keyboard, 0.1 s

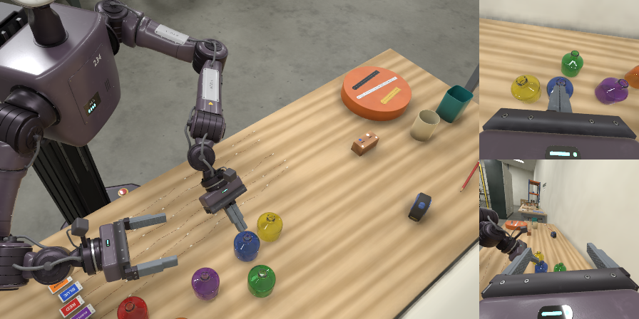R -130 737 377, 95 7 31, 31 -26 -91, 110. L 27 931 515, 50 64 -58, -76 0 -65, 0. Camera 1023, 2 79 62, 100 -2 0

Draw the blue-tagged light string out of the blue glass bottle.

L> a1 r12 z2
